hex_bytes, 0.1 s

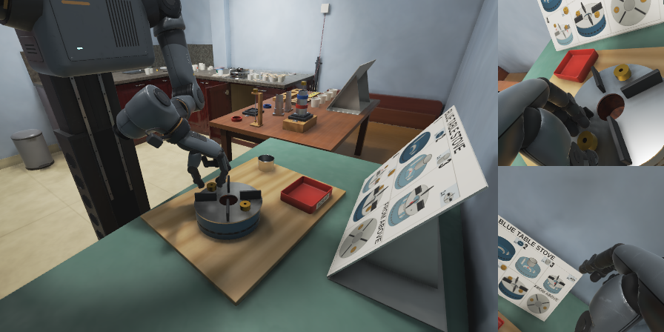R 69 -133 502, 0 100 0, 83 0 -56, 96, tips 17 -13 122, 29 106 124, 6 107 125, -18 107 121. L -101 328 529, 0 100 1, -97 0 -26, 28, tips 17 -25 124, 26 -69 125, 6 -69 125, -13 -40 66. Camera 424, 0 47 88, 100 1 0

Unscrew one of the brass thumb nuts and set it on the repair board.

8018008008008008000008008008008008008008008008008008008008008057D97F07F3ABEB58800800800800800800800800800800800800
